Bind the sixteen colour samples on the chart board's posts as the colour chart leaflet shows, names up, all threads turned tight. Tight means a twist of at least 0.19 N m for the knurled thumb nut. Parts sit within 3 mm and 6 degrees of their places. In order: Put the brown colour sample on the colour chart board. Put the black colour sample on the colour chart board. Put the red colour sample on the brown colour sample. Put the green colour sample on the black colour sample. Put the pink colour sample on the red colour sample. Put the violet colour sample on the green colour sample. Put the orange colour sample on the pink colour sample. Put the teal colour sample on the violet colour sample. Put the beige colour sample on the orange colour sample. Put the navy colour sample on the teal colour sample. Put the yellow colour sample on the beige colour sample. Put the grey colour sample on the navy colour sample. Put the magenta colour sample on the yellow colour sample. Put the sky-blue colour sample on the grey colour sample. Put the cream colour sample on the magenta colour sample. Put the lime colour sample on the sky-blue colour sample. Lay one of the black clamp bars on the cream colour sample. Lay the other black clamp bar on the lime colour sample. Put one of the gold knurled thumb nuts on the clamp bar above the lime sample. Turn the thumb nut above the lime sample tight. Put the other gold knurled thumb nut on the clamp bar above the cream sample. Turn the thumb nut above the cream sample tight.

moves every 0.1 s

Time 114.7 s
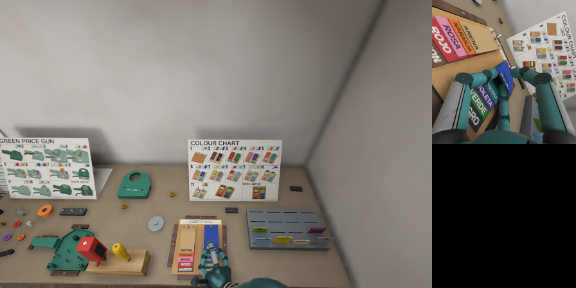C543 R491701316472526592580454538028t500478653i520511652m481511653e479653228 E445543

R498497482
R499493482501499499500
R500487485501497497500
R504485491503490489500
R511487497505480478500
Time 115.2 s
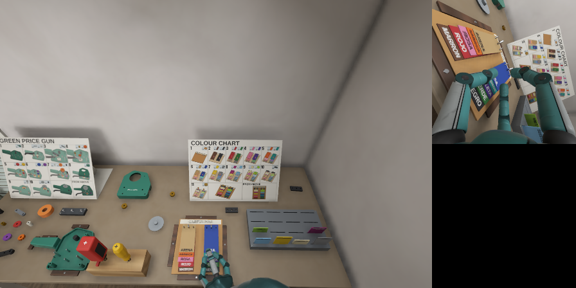C543 R492696309465527590570444544028t500478653i520511652m481511653e474652226 E445543

R521490502507473470500
R530492506507470465500
R537492509507469463500
R541492510506469462500
R543490509504469462500
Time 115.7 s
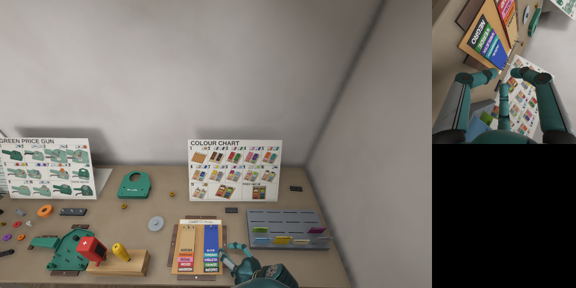C543 R509692311444549567491416553028t500478653i520511652m481511653e489653237 E445543

R544486509502468463500
R546482509500467463500
R547479508497467463500
R546477508495468464500
R546476509494467464500
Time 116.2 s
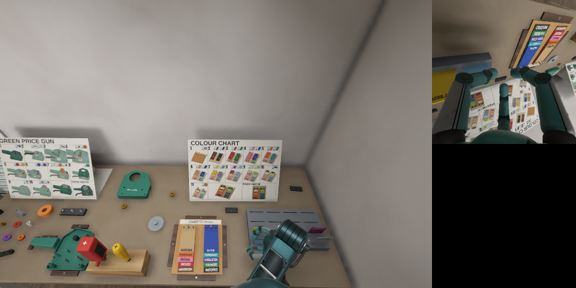C543 R535683315459585532417450525028t500478653i520511652m481511653e503650253 E445543

R544478511493467464500
R542482512492468464500
R539489514491468464500
R534497515490469466500
R524502513491473470500
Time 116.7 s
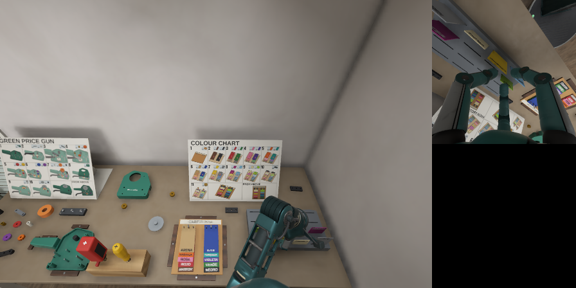C543 R557676321509599505404510473028t500478653i520511652m481511653e504647262 E445543

R513506508493478477500
R504507504495485485500
R500507502497491491500
R500505500499495495500
R500502500
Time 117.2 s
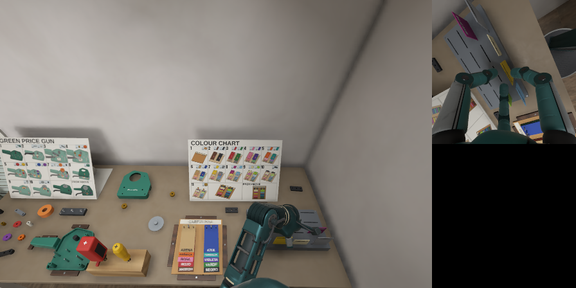C543 R560679322529596502416527452028t500478653i520511652m481511653e499650258 E445543

hold
hold
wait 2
R499508500t500505500i496498500m505497500
R499515501500499500500
R499518501t500506500i496498500
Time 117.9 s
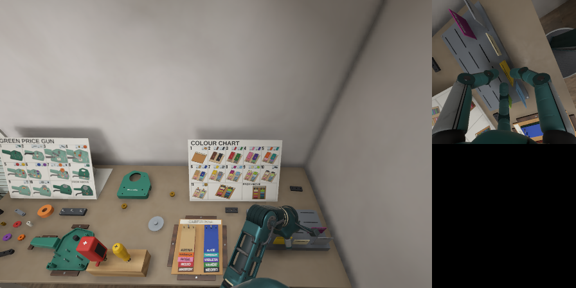C543 R560682322529596503416527452022t500481653i518510652m484509653e498650257 E445543

R499517501t500506500i496498500m505497500
R499514501500500499500t500505500i496498500m505497500
R499509501t500506500i496498500m505497500
Rt500506500i496498500m505497500
Rt500506500i496498500m505497500
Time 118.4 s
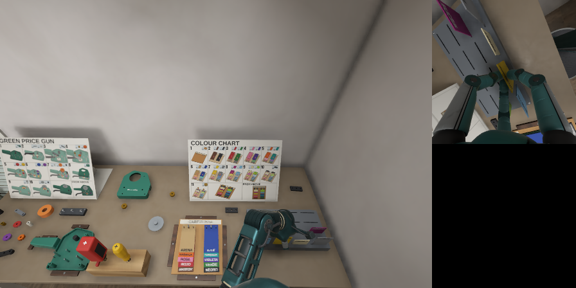C543 R560688323530595503417528452007t500490653i512507652m490506653e497650256 E445543

Rt500506500i496498500m505497500
Ri495497500m505497499
Rt500513492i485491490m516491489
R500499499t500524483i471483476m530483474
R500491500t500532473i463478461m538478458
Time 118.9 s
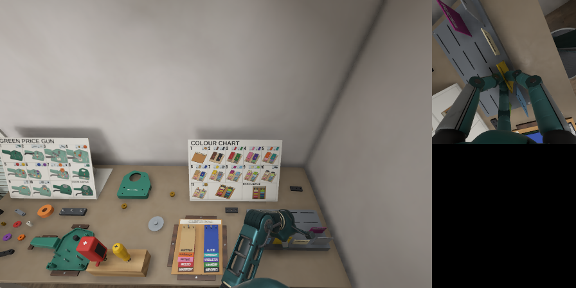C543 R560688323530595503417528452000t500494652i509505652m494503653e497650255 E445543

R500480500501501501500t500531475i464479464m537479461
R501467501506507504500t500532475m537478460
R499459502511514509500m537479461
R489460504515521518500
R476468504517525526500
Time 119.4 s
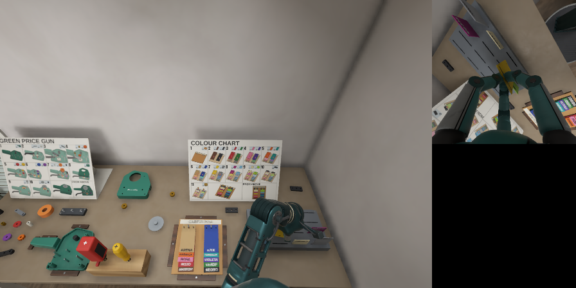C543 R558671324518598513406521472000t500495652i508505651m495503652e501648261 E445543

R463482504516526532500
R452496502515525536500
R446508500513525537500
R444515499511524537500
R443521499509524536500
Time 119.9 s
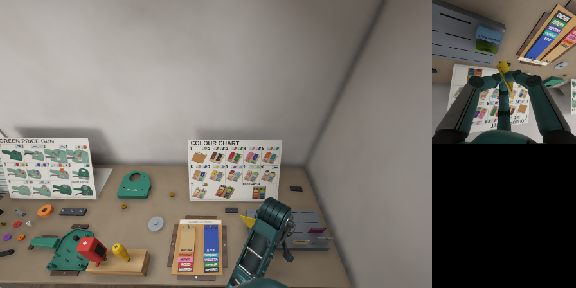C543 R531670326471586542409461516000t500495652i508505651m495503652e502649258 E445543

R444525499507523535500
R443527500506523535500
R444527500504524535500
R443526498502524537500
R443524496500524539500
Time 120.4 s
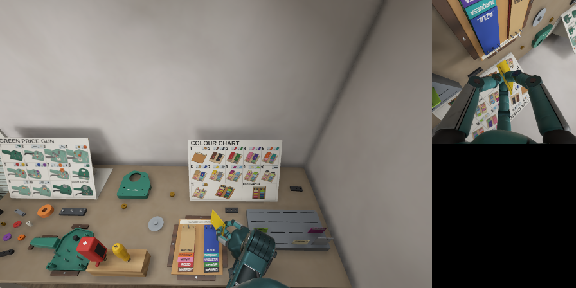C543 R501682327449554567463416539000t500495652i508505651m495503652e490653240 E445543

R446521495498524540500
R448519493496524540500
R452516492495523540500
R458515491493523540500
R467515491491522538500
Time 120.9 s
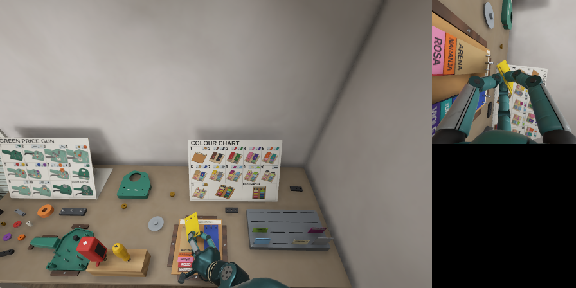C543 R475690324456523587545422544000t500495652i508505651m495503652e481652223 E445543

R477514492491521534500
R486512494492517527500
R494510496493512519500
R498507498495507511500
R499504499498504505500
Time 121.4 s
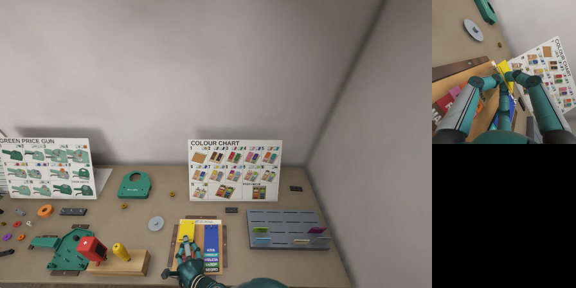C543 R469695322472520594582455534000t500495652i508505651m495503652e480651216 E445543

hold
hold
hold
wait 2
R501502500499499500500
R501504500498498499500
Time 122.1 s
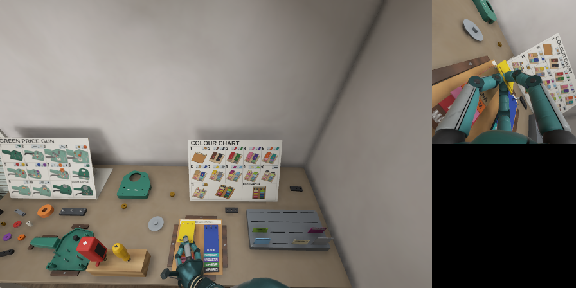C543 R468696322472520594583456534000t500495652i508505651m495503652e480651216 E445543

R500505500498498498500
R500506500499498498500
R500506500499499499500
R500505501
R500504501
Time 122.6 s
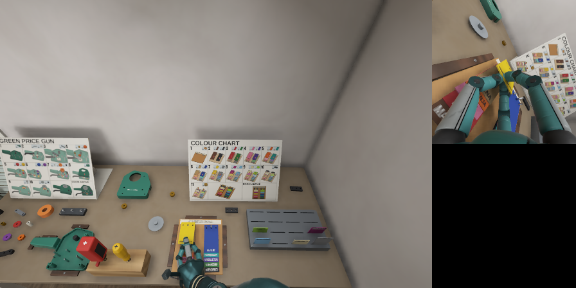C543 R468699322470523593581455537000t500495652i508505651m495503652e481651217 E445543

R500504502
R500504502498500498500
R500504501495499497500
R500504500494499496500
R500503501494499496500
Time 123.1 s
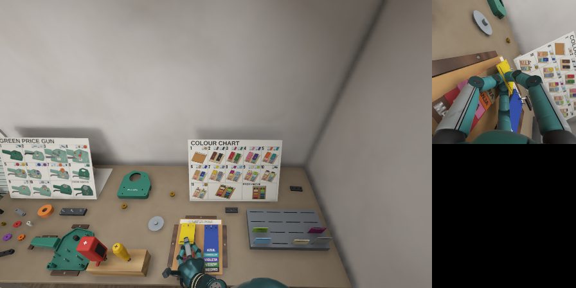C543 R469701323471529591579454540000t500495652i508505651m495503652e482651219 E445543

hold
hold
hold
R500501500t500517489i479488485m522487483
Rt500500499i499500500m501500500
Rt500499500i501500500m499500500
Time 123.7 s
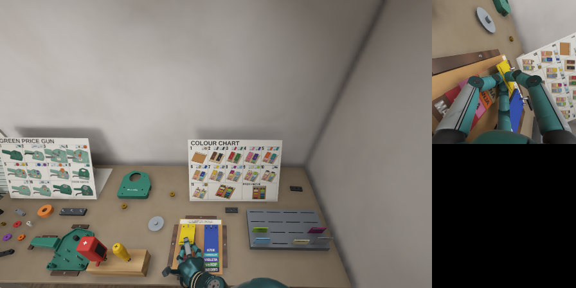C543 R469702323471532590578454542000t500494652i509505652m494503652e482652219 E445543

Rt500499500i501500500m499501500
Rt500499499i501500499m499501499
Rt500498499i501501499m499501499
Rt500491500i507504500m493504500
Rt500485500i513507500m489507500
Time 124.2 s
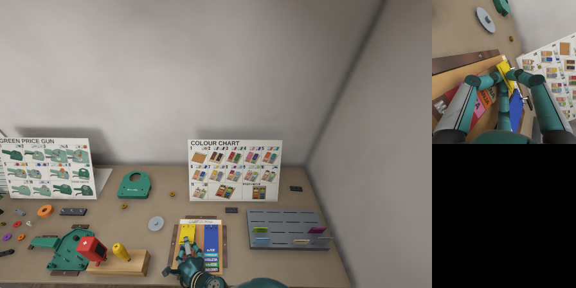C543 R469702323471532590578454542007t500489652i512507651m491505652e482652219 E445543

Rt500488501i511506501
Ri505503501
Ri499499501
hold
R499499498
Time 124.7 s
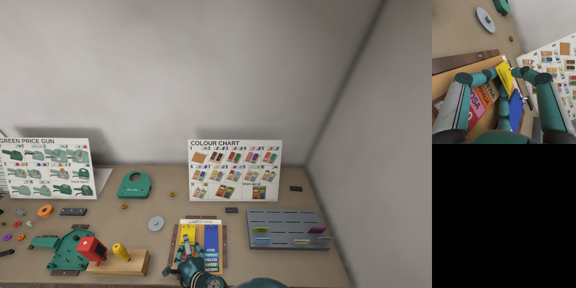C543 R469702323471532590578454542029t500477653i520512653m481511652e482652219 E445543

R498499493
R498498487
R498496482
R499492481501499499500
R500488485501497497500
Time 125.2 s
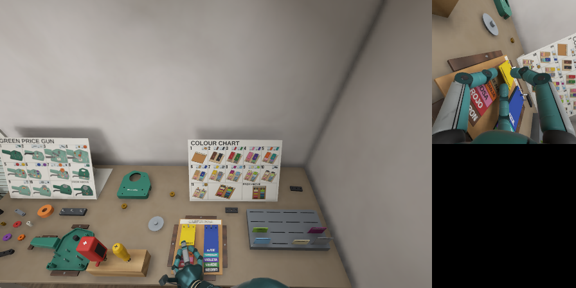C543 R468700316470532590578453542028t500477653i519511653m481511652e479650212 E445543

R506485491503491489500
R516486496507482477500
R531488501508476467500
R547489504508474462500
R559490505507475461500
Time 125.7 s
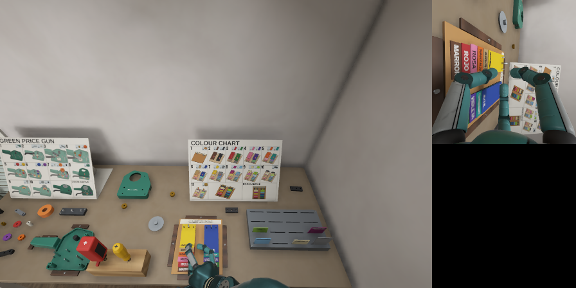C543 R480693313457539582533423554028t500477653i519511653m481511652e477651219 E445543

R565490505505475462500
R566489504503476464500
R566489504502477466500
R565489504500478468500
R565488503499479469500
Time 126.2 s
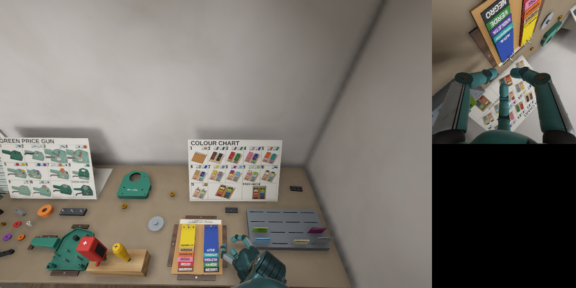C543 R514688314457562565458422546028t500477653i519511653m481511652e489653237 E445543

R565488503498479470500
R565488504496478471500
R565489505494478471500
R566489506492478471500
R565489507491478471500
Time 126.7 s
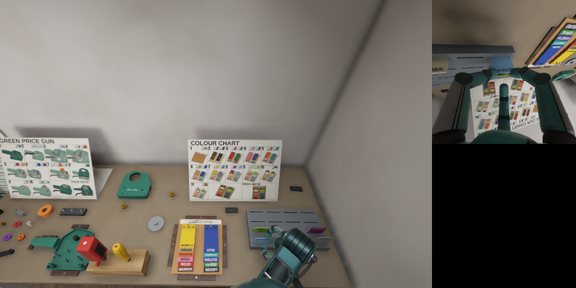C543 R549682316473586544411460523028t500477653i519511653m481511652e504650252 E445543

R564489508490478471500
R563490508488478471500
R563490510487478470500
R561492511485478469500
R557495511482477468500
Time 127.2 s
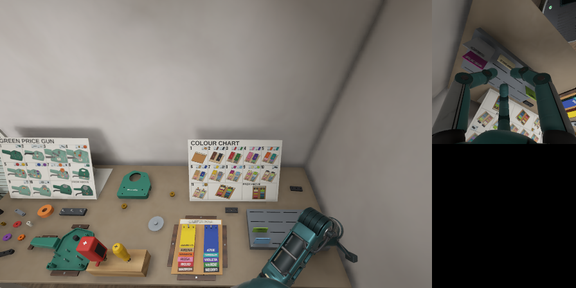C543 R584678319510598518402512486028t500477653i519511653m481511652e515644263 E445543

R543499510483479471500
R525503508486482477500
R511505504490487483500
R503504502493492489500
R500503501497496494500
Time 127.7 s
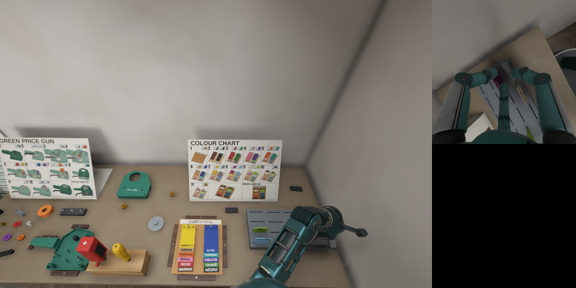C543 R597679322542591502420538454028t500477653i519511653m481511652e514643265 E445543

R500501501499498498500
R500501500
hold
hold
hold
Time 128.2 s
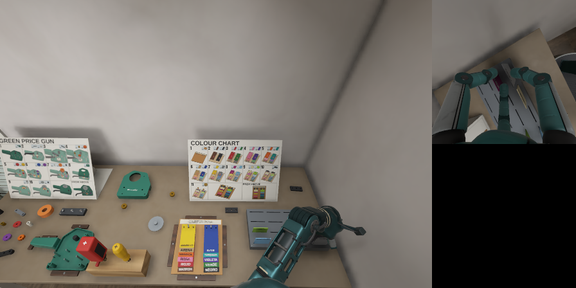C543 R597679322543590502421539452028t500477653i519511653m481511652e514644264 E445543

R500507500t500505500i495497500m504498500
R500514501
R500518501t500505500i495497500
R500518501t500505500i495497500m504498500
R500514500t500505500i495497500m504498500
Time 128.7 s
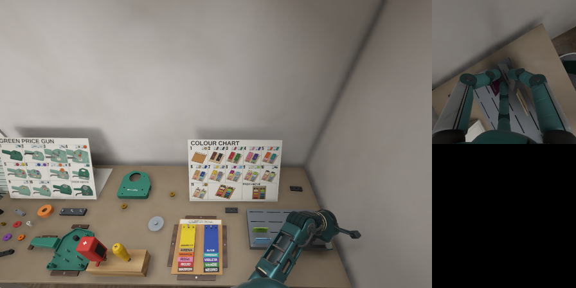C543 R597687322543590502421539452016t500484653i513508653m485509652e514644264 E445543

R500508500t500505500i495497500m504498500
R500503500t500505500i495497499m504498500
Rt500505500i495497499m504498500
Rt500505500i495497500m504498500
Rt500500499i499500500m504497500
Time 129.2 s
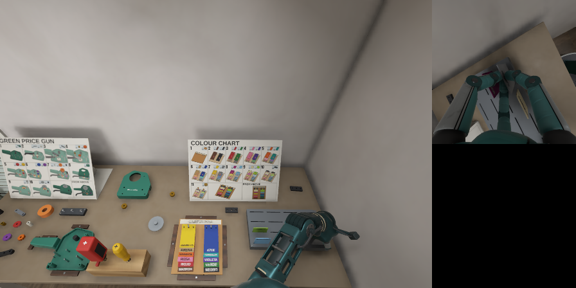C543 R598688322543590502421539452005t500490653i509505654m490506653e514644264 E445543

Rt500499499m505497500
R499499500m505497499
R500490500t500507497i490494494m508496495
R500478500t500519489i474485481m522487482
R502462501505505504500t500529480i463478465m533481467
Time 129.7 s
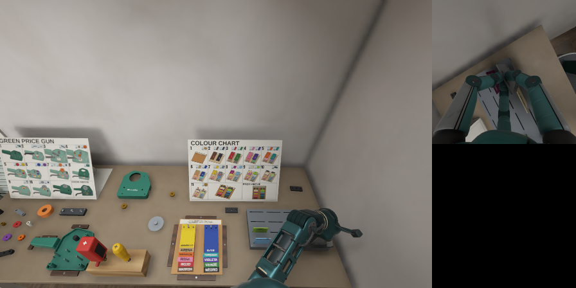C543 R597682322543590502420539453000t500493651i508505653m494503651e514644264 E445543

R500453501511512510500t500530477i460477459m536479462
R489455500515519521500t500529478i461477460m535480463
R474464499516523532500t500528479m535480464
R458481499515522539500
R446497499513521541500
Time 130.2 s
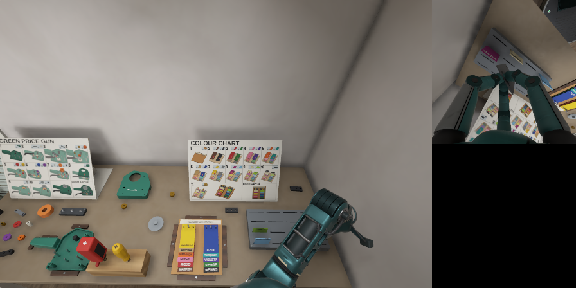C543 R583665323498598520400500493000t500494650i508505652m495503651e522638269 E445543

R441508500511520540500
R440513501509520538500
R439517502508520537500
R439520502507520536500
R439521502505520536500
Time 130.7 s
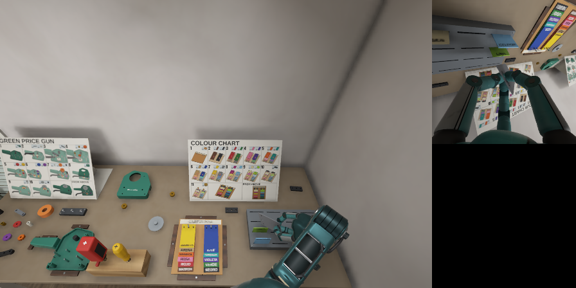C543 R549672324451574545425437521000t500494650i508505652m495503651e519642263 E445543

R439522502504521536500
R439523501501522537500
R438524499498523538500
R438524497494523540500
R439524495490524540500
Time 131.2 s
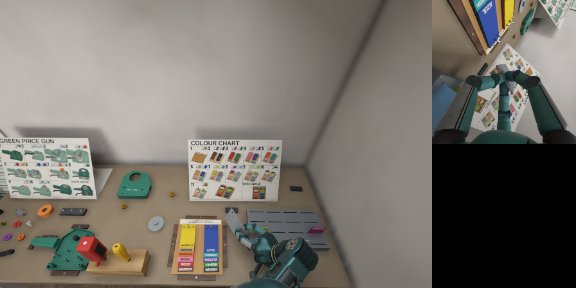C543 R517683325437536569494409542000t500494650i508505652m495503651e504650251 E445543

R442524493487524541500
R446524492485524541500
R456521492484523539500
R467519493484521535500
R481515495486518527500
